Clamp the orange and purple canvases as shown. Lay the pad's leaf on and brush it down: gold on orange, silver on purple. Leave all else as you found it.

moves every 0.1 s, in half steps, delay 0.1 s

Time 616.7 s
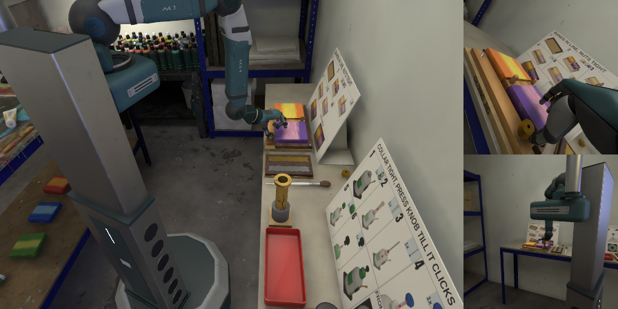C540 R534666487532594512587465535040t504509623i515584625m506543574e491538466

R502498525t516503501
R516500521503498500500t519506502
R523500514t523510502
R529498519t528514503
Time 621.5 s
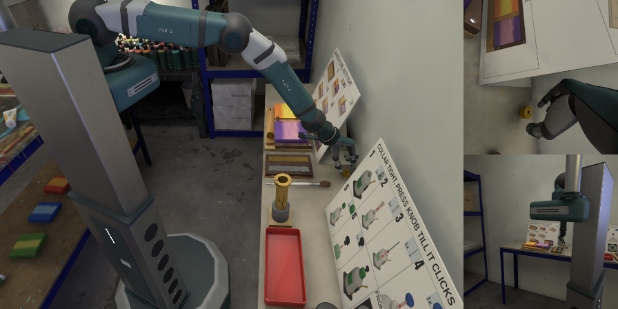C540 R588670433522590462587500550024t515520624i515574625m506543575e496554435

hold
hold
R503498500
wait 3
R500510503t500503500i500497500m500500499
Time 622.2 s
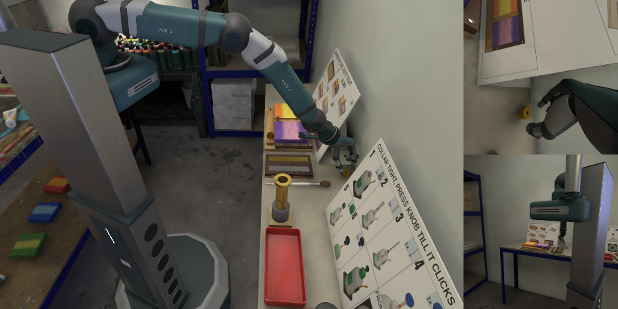C540 R589669433522590462587500550024t515520624i515574625m506543575e496554435

R501520506t500507499i500493499m500500497
R501524506t500502500i500498500m500500499
R502522504t500499500i500501500m500500501
R500520503
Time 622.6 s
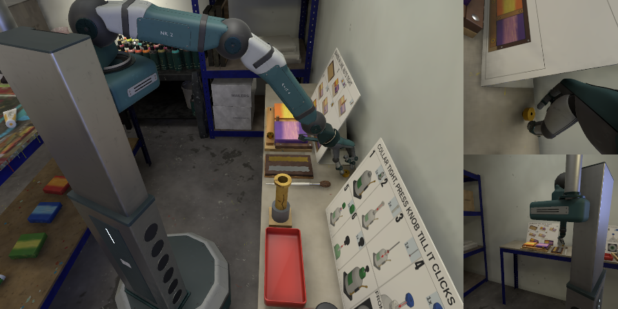C540 R589673434522590463587500550017t515524624i515569625m506543573e496558436

R500518500
hold
R500504500
hold
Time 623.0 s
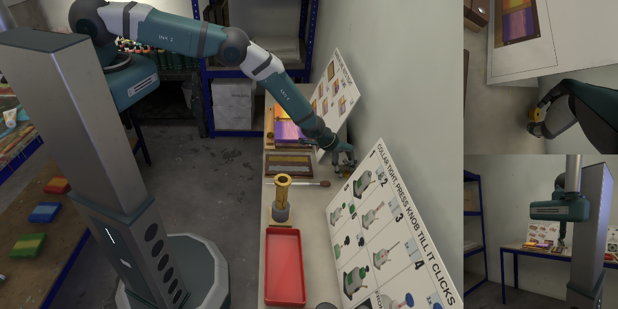C540 R589676434522590463587500550021t515522624i515572625m506543574e495562436

hold
Rt500505500i500495500
hold
Ri500495500
Rt500504500i500495500
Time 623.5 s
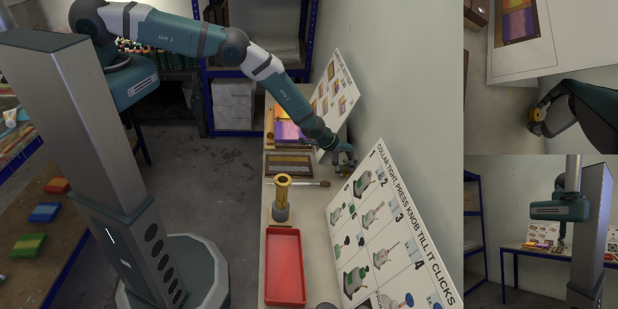C540 R589676434522590463587499550016t515525624i515569625m506543574e495562436

Rt500504500i500495500
Rt500499500i500495500
Rt500503499i500497499
Rt501507498i501493498m500500497
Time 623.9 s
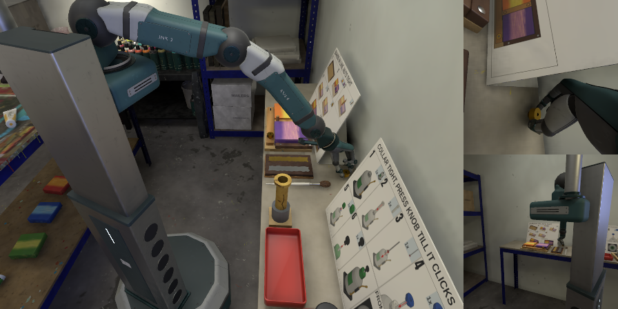C540 R589676434522590463587499550013t515526625i515565626m506543574e495562436

Rt501510497i501493497
Rt500509498m500500497
Rt500509498i501491498m500500497
Rm500500497
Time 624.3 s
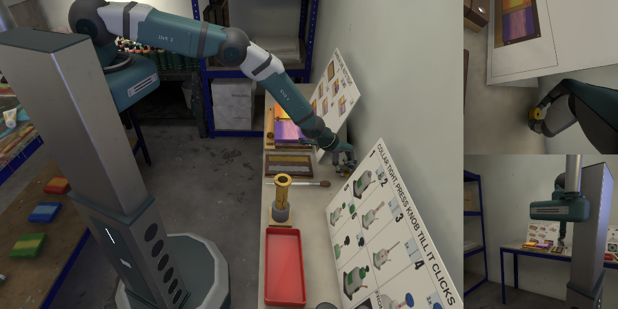C540 R589676434522590463587499550011t516528624i515564625m506544572e495562436

Rm500500497
hold
Rm500500497
hold
hold
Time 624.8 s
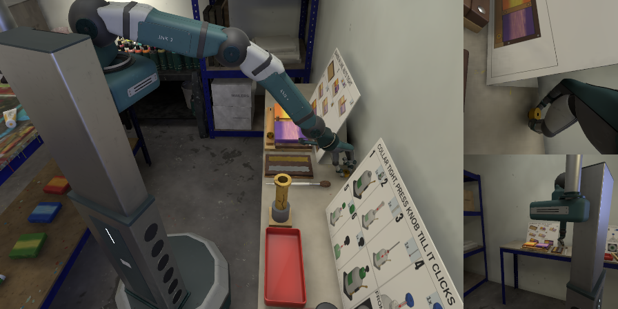C540 R589676434522590463587499550011t516528624i515564626m507544567e495562436

R494488498m500500497
R488478495
R473466488
R452462486500502500500t500507499i501492498m500501499
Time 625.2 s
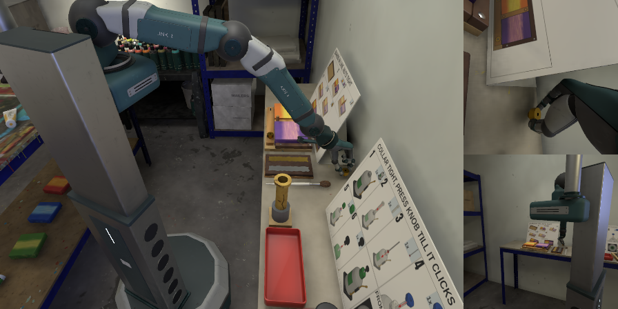C540 R587673433522590463587499550011t516528624i515564626m507544564e495558436

R430460496t500506499i501493498
R413464511500498500500t500507499
R403468523499496502500t500509498i501492497
R396468531499494502500i501491498
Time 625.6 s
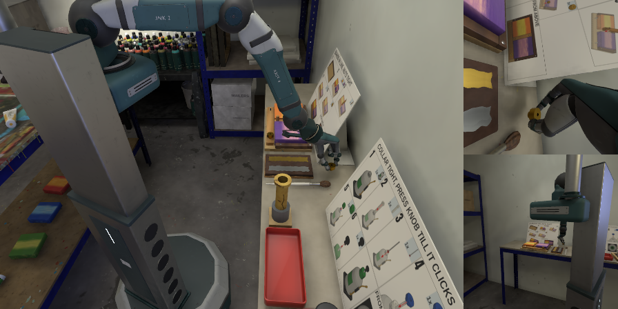C540 R572665434523590463586499550012t515527624i515564625m507545563e497541436

R399470543500492503500
R404472556500488503500
R420478571499484502500
R433482587500480500500
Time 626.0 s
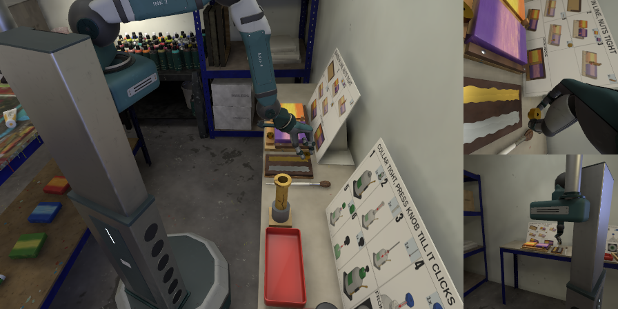C540 R552659444525590464583499556012t515528624i515564626m507545563e496526441

R450488601500478500500
R464490608502476501500
R473492613502476501500
R475494614500476500500
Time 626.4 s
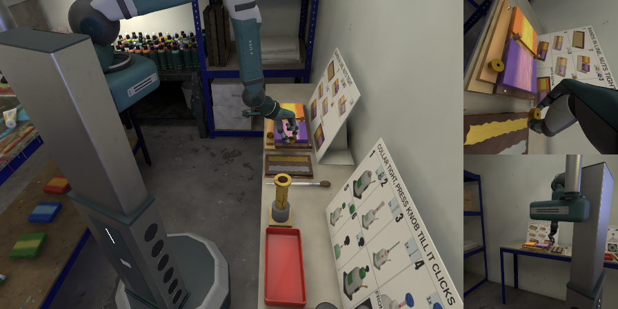C540 R543657464531590469573499569012t515528624i515564626m507545563e493522453

R475494614500476500500
R475492614500476500500
R474492616502476501500
R474494616502478501500
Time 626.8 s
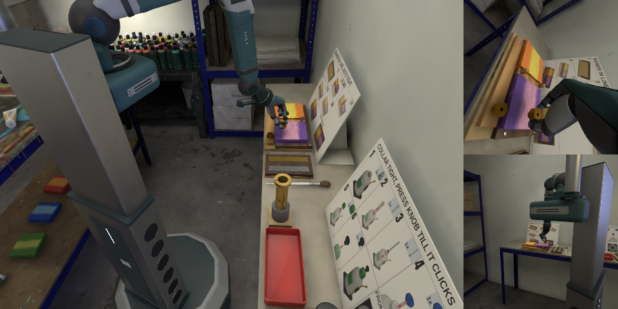C540 R539655487536590474560499580012t515528624i515564626m507545563e488521466

R475494614500478500500
R473494613500478500500
R475492614501478498500
R475496614501480498500
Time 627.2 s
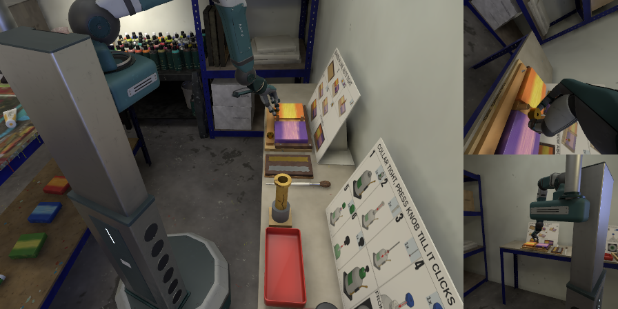C540 R534654510539590480546499589012t515528624i515564626m507545563e482521478

R480506606502482501500
R487516593502486501500
R496528577500488500500
R502534564501492498500
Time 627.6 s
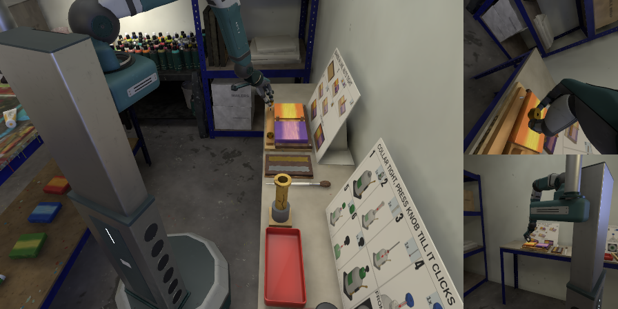C540 R531656531541590485535499594012t515528624i515564626m507545563e477525488

R505536551501494498500
R505532538
R502520520500498500500t499508498i502491497
hold
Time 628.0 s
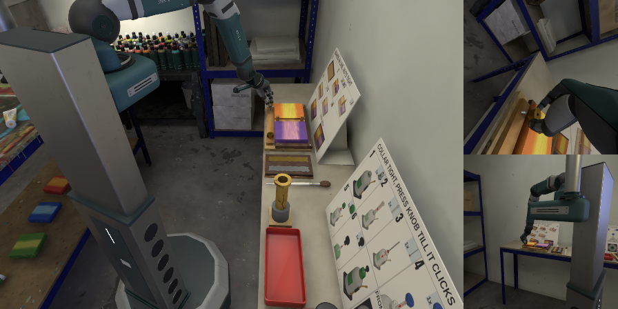C540 R533663540542590487532499595012t515528624i515564626m507545563e475535492

Rt499507498i502492497
Rt499504499i500495499
Ri500497499m500500502
Rm500499503
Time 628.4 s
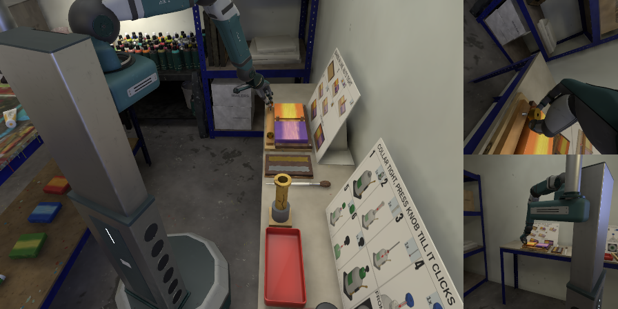C540 R532663541542590487531499595012t514527624i516564625m507545563e475536492

R502504501m500499504
R503510503502502501500t501504499i501495499
R503512503
hold
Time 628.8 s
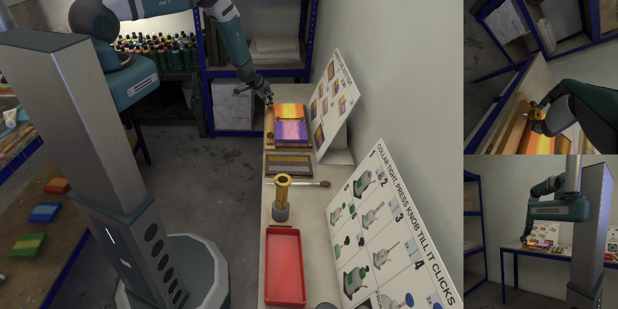C540 R533665541541590487532499595012t514527624i516565625m507544567e475537492

R500504500
R500506500t500505499
R500510500
R500512500
